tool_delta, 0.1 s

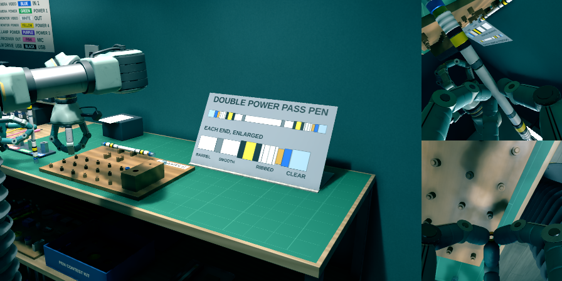R -399 368 1087, 0 100 1, -67 0 -75, 7, tips 0 -12 131, 10 5 131, -10 6 132. L -568 329 1212, 100 -1 1, -1 0 100, 5, tips 0 16 147, 5 -6 143, -6 -6 144. Base. Camera 446, 0 29 96, 100 0 0

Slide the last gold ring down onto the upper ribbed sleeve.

R466502458500500524493t500505497i493496495m508495494 L503501499500501499495t500480489i486512489m515511489 B500500500
